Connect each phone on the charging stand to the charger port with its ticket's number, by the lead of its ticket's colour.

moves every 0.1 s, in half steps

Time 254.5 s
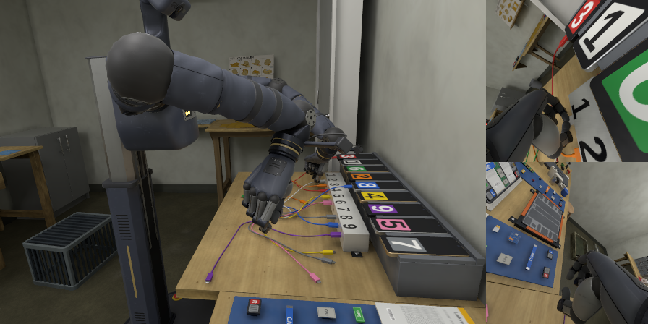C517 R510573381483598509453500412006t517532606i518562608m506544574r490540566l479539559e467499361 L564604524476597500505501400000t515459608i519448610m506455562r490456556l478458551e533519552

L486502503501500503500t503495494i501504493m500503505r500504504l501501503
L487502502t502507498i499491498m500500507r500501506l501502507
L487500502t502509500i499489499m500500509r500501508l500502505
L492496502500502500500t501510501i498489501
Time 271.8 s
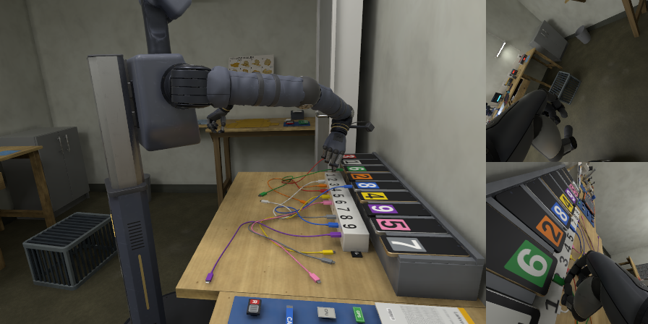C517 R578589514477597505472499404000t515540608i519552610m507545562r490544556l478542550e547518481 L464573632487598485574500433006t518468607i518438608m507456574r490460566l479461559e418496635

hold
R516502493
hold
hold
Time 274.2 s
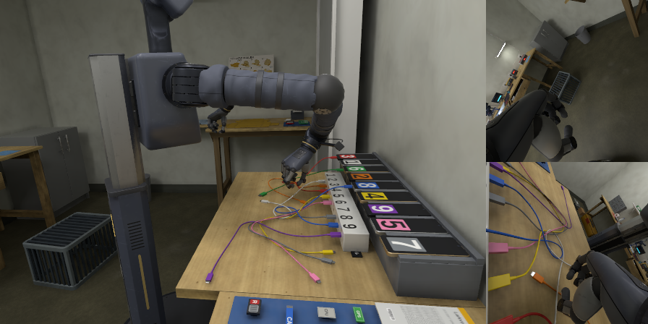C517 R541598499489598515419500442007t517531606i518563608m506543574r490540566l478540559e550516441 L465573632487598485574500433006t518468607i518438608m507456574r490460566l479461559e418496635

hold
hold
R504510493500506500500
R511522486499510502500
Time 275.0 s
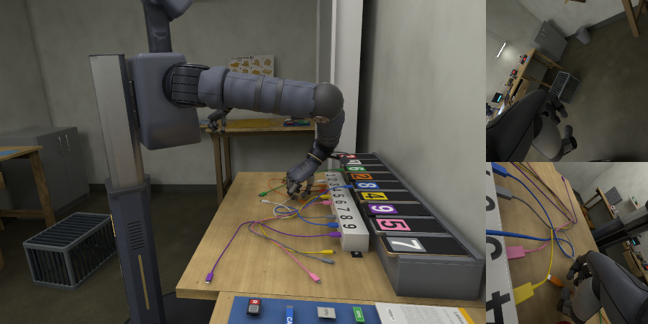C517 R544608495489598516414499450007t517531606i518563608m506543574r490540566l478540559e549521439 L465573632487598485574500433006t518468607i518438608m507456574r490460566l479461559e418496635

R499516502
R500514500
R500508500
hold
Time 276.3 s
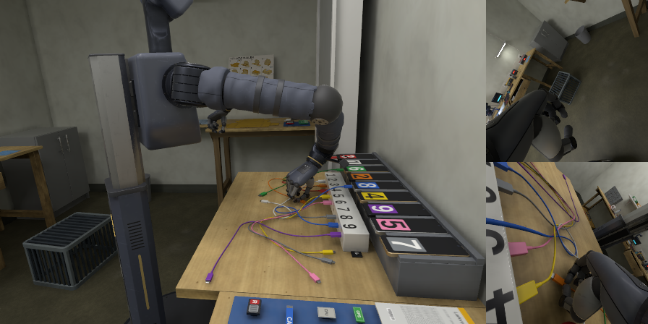C517 R544610495489598516413499450000t517537606i519553608m506543574r490540566l478540559e549523440 L465573632487598485574500433006t518468607i518438608m507456574r490460566l479461559e418496635

Rt500504500
Rt501503498i501495497
Rt501504497m500500498r500500499l501500499
Rt501505497i501494496r500500498
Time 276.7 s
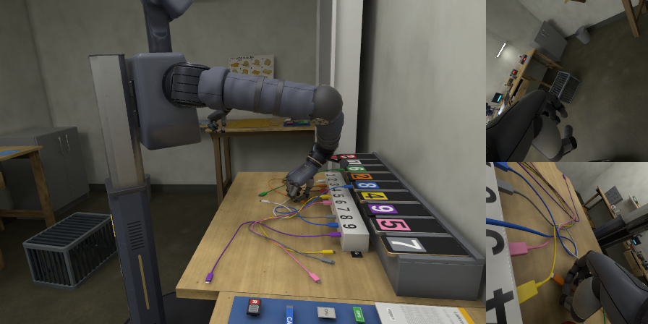C517 R544610495489598516413499450000t517538607i519552608m506543574r490540565l478540559e549523440 L465573632487598485574500433006t518468607i518438608m507456574r490460566l479461559e418496635

Ri502493496m500500497r500500497l501500498
Rt501506497m500500497l500500498
Rt501507496i501492495m500500497r500500497l500500498
Rt501508496m500500497l500500498
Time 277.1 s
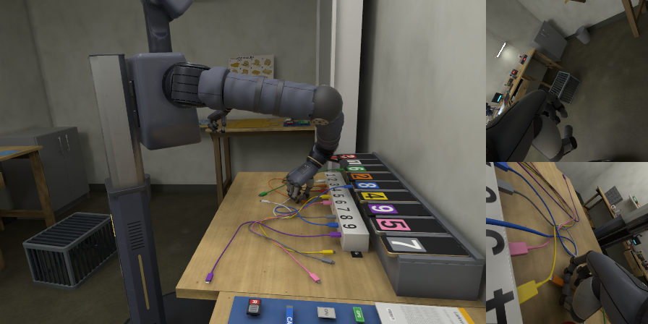C517 R544610495489598516413499450000t518538607i522551608m506544570r490540562l479540556e549523440 L465573632487598485574500433006t518468607i518438608m507456574r490460566l479461559e418496635

Rm500500497r500501498l500501498
Rt501509495i498492495l500501498
Rt502510494i499491494m500501498r499501498
hold
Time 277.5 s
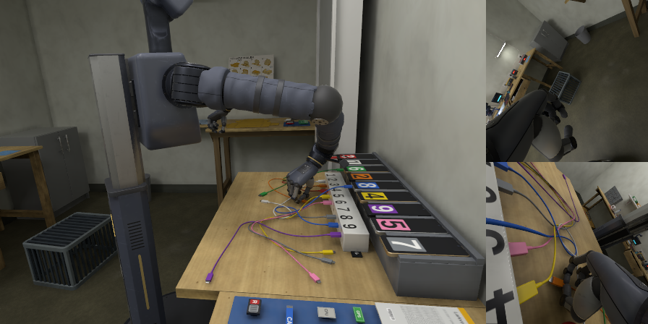C517 R544610495489598516413499450000t517538607i522551608m506544567r490541560l479541554e549523440 L465573632487598485574500433006t518468607i518438608m507456574r490460566l479461559e418496635

Rt502511494i500490493m500501499r500501498l500500499
hold
Rt503512493i503488492m500500498r500501498l500501499
hold
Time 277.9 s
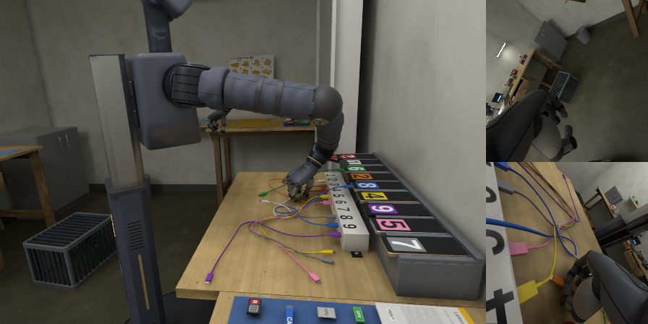C517 R544610495489598516413499450000t516538607i519551608m507545565r490542558l478541553e549523440 L465573632487598485574500433006t518468607i518438608m507456574r490460566l479461559e418496635

R499492502t503513492i503487491l500501499
R497478505
R496458507501500498500
R498438503t503514492m500500499r500501499l500500499e503460483
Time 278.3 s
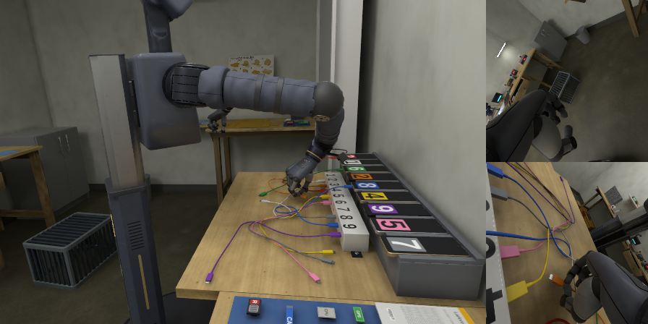C517 R544605496490598516413500450000t516538607i519551608m507545564r490542557l478542552e549520439 L465573632487598485574500433006t518468607i518438608m507456574r490460566l479461559e418496635

R503432499504494493500
R508444498509484485500
R513464498516476477500
R516482496522470471500
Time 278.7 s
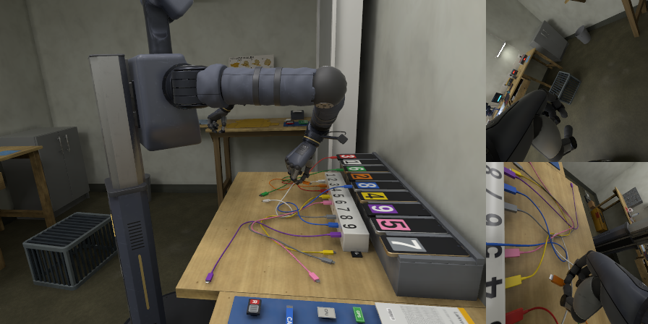C517 R546593496499597523420513441000t516538607i519551608m507545563r490543556l478542551e549512433 L465573632487598485574500433006t518468607i518438608m507456574r490460566l479461559e418496635

R521492496527464470500
R521494496529462471500
R523494497533464473500
R524494496534464474500
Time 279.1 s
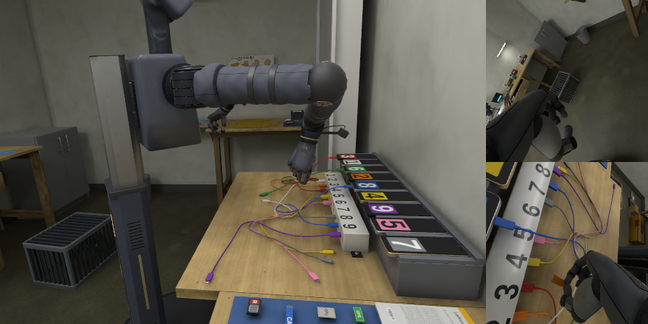C517 R552591496511587548448547429000t516538607i519551608m507545563r490543556l478542551e546509423 L465573632487598485574500433006t518468607i518438608m507456574r490460566l479461559e418496635

R524494496535462477500
R524494496537462480500
R524496496540464484500
R525496497539464486500
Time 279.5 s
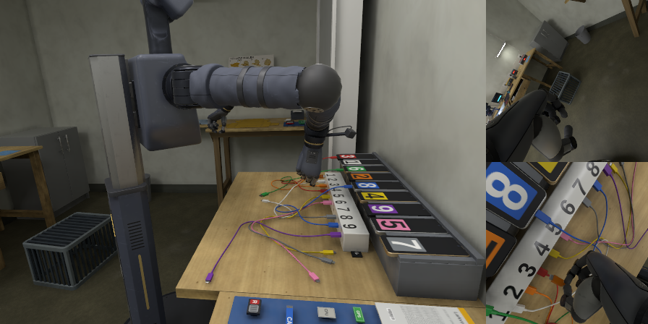C517 R557590496505568573476572435000t516538607i519551608m507545563r490543556l478542551e539511409 L465573632487598485574500433006t518468607i518438608m507456574r490460566l479461559e418496635

R531498495535466488500
R543502495530472492500
R548506494522482494500
R546508493511492497500
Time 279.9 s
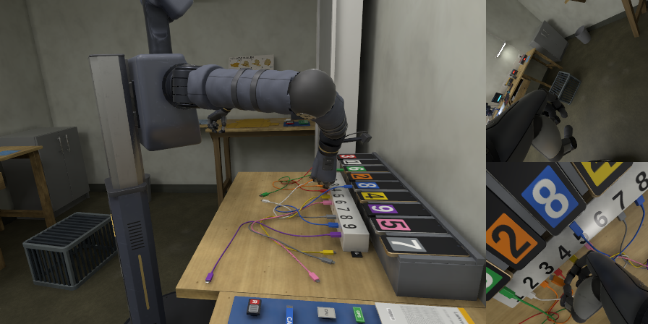C517 R565590495495552585491585447000t516538607i519551608m507545563r490543556l478542551e534513403 L465573632487598485574500433006t518468607i518438608m507456574r490460566l479461559e418496635

R534506494e507500509
Re504496505
hold
hold
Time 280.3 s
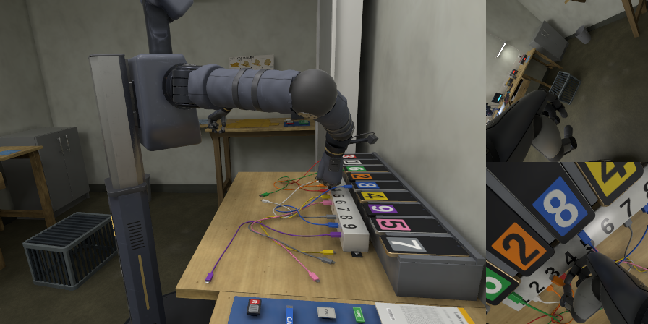C517 R568590495494552585491585448000t516538607i519551608m507545563r490543556l478542551e535513404 L465573632487598485574500433006t518468607i518438608m507456574r490460566l479461559e418496635

hold
R504502498501504503500
R508500498500510507500
R511500497501516510500
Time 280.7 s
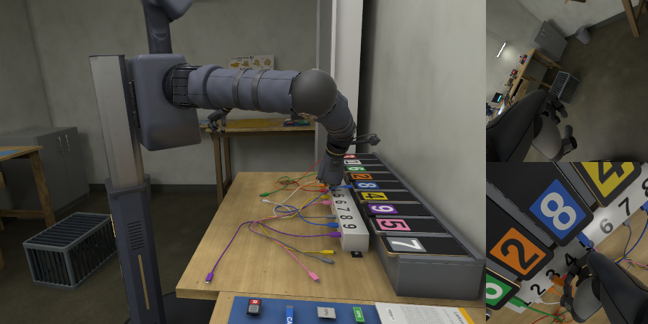C517 R570590495497551586486585449000t516538607i519551608m507545563r490543556l478542551e535513404 L465573632487598485574500433006t518468607i518438608m507456574r490460566l479461559e418496635

R514500497502518513500
R521500496501514510500
R523498497501506505500
R518500497
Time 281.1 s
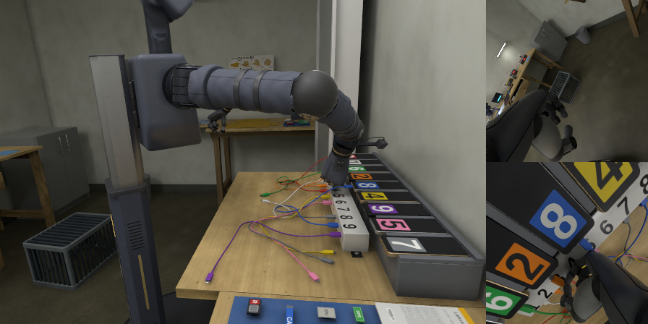C517 R574590494501550586476584451000t516538607i519551608m507545563r490543556l478542551e536514405 L465573632487598485574500433006t518468607i518438608m507456574r490460566l479461559e418496635

R513500498
R514502497t504517490i504485489
R515502495t504519487i504482486
Rt505522485i505480483
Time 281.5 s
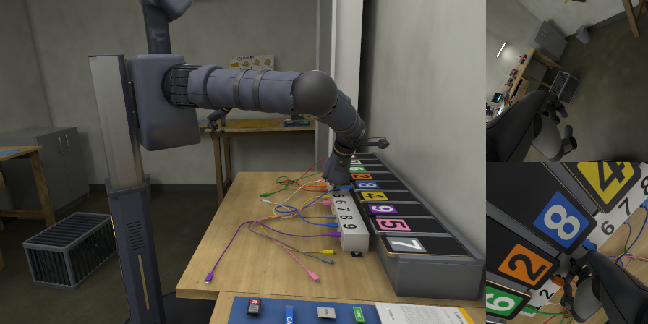C517 R574590494500551586476584451000t515539607i519551609m507545563r490543556l478542551e536514406 L465573632487598485574500433006t518468607i518438608m507456574r490460566l479461559e418496635

Rt506524482i506478480
Rt506526479i506476477
Rt507527478i507475476
hold
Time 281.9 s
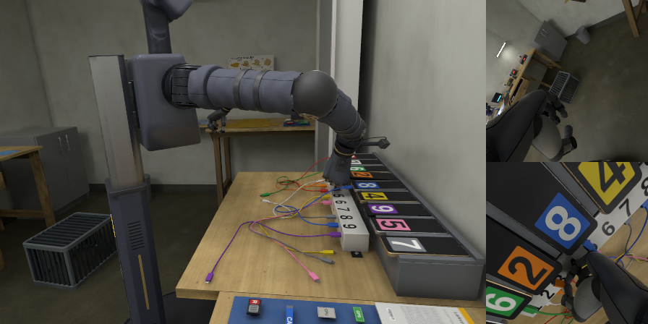C517 R575590494501551586476584451000t515540607i519552609m507545563r490543556l478542551e537514406 L465573632487598485574500433006t518468607i518438608m507456574r490460566l479461559e418496635

hold
hold
hold
hold
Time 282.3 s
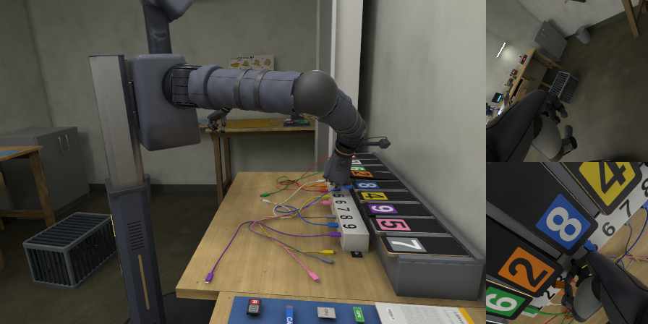C517 R575590494501551586476584451000t514540607i519551609m507545563r490543556l478542551e537514406 L465573632487598485574500433006t518468607i518438608m507456574r490460566l479461559e418496635

R510500494
R515500495
R516502496
R516502496t508526479i506476478
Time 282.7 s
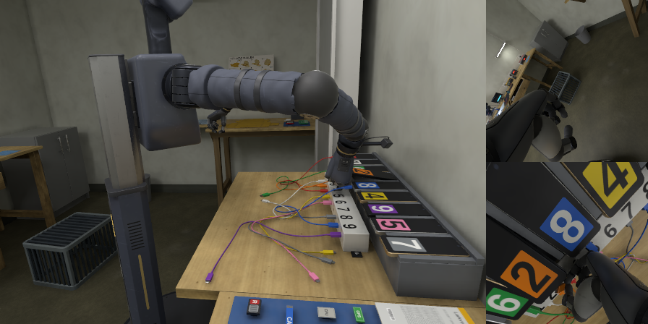C517 R577590494501551586476584451000t514540607i519551608m507545563r490543556l478542551e537514407 L465573632487598485574500433006t518468607i518438608m507456574r490460566l479461559e418496635

Rt508523482i506478481l501500500
Rt507521484i505480483m500500501
Rt506518487i504482486r500499501l501499501
Rt506516489i504484488m500500502r500499502l501499502
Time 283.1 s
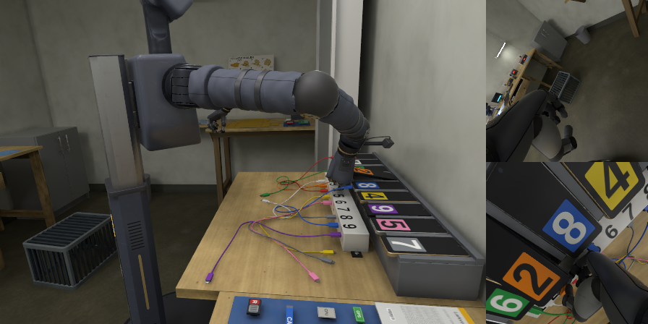C517 R578590494501551586476584451000t513540607i519551609m507544564r490543557l478542551e537514407 L465573632487598485574500433006t518468607i518438608m507456574r490460566l479461559e418496635

R503502495t506513492i503487491m500500502
R488502497t505510494i502490493m500500503r500499502l500499502
R472502500t505507496i502492495m500499503r500499502l500499502
R465502500t505505497i501494496m500499503r500499503l500499502
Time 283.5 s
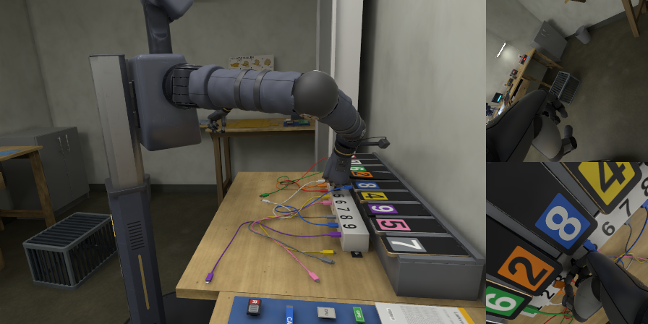C517 R574590494501551586477584451000t513539607i519550609m507544567r490541560l478540554e536514406 L465573632487598485574500433006t518468607i518438608m507456574r490460566l479461559e418496635

R467500501t505506497m500500503l500500502
R477500503t505507496i502493495r500500502
hold
Rt505508496i502492495m500500499r500500499
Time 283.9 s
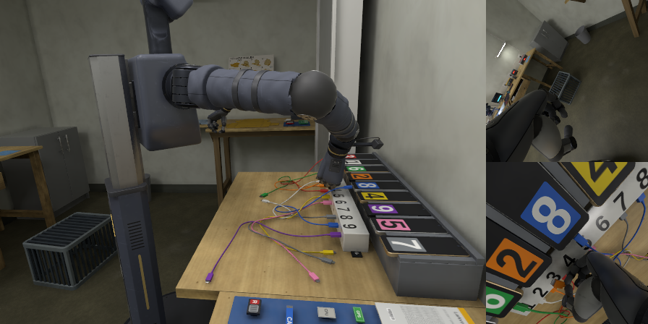C517 R570590494501551586476584451000t513539607i519550608m507544570r490541562l478540556e535514404 L465573632487598485574500433006t518468607i518438608m507456574r490460566l479461559e418496635

Rt505509495i502492494l501500499
R497498501i502491494m500500498r500500498
R490484501500502500500t505510494l500500498
R480472502500504500500t505511494i502490493m500500498r500501498
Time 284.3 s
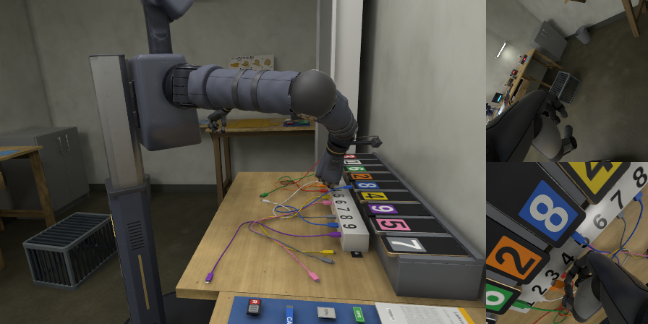C517 R569588495502550586476584451000t513539607i519550608m507544567r490541560l479540554e535513404 L465573632487598485574500433006t518468607i518438608m507456574r490460566l479461559e418496635

R462474505500512500500l500501499
R448484506497522501500t505512493i502489492e487486483
R447494503493528503500i502488492m500501499r499500499l500501499
R452502499488534504500t505513492i502488491
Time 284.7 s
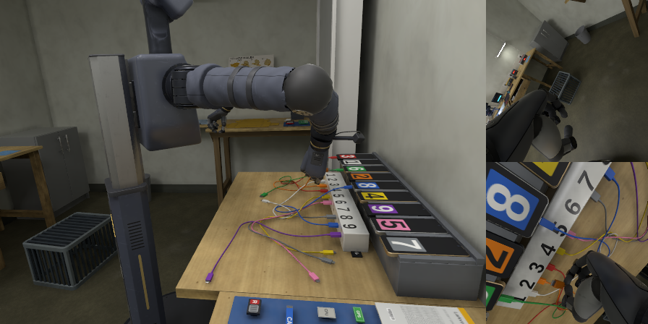C517 R559585495516554583467582453000t513539607i520550608m507544566r490542558l478541553e532511400 L465573632487598485574500433006t518468607i518438608m507456574r490460566l479461559e418496635

R449510495479544511500t506514492m500500499
R443514494475552515500i503487490r500501499
R441516493474556520500t506515491m500500499l501500499
R440516492477558523500t506516490i503486489
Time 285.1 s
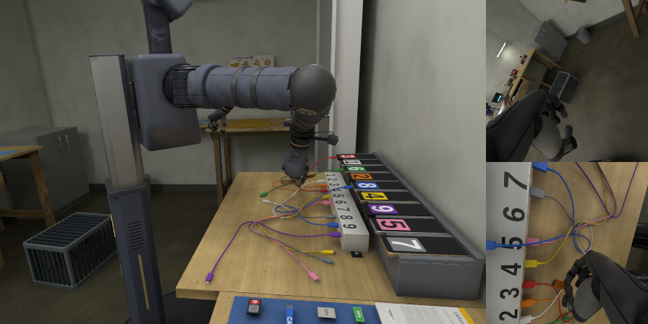C517 R549589494535568565444570456000t513539607i519550608m507544565r490542558l478541552e534511403 L465573632487598485574500433006t518468607i518438608m507456574r490460566l479461559e418496635

R441516490477558526500
R442516491480558530500t506517489i503485488e520502528
R444518492483558532500e516502524
R444518492488558532500t506518488i503484487
